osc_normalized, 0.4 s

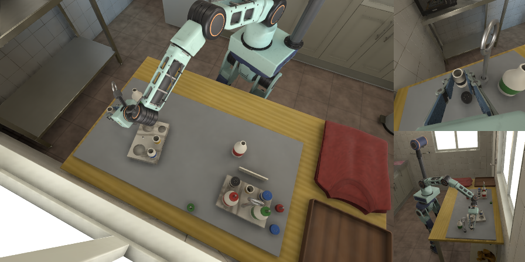R 739 -211 92, 20 -77 -60, -97 -25 0, 32. Base. Camera 792 343 803, -32 -29 -90, -71 71 2

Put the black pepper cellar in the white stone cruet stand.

[0.011, 0.224, 0.046, 0.002, -0.002, 0.438, 0.65, 0.000, 0.000, 0.000]
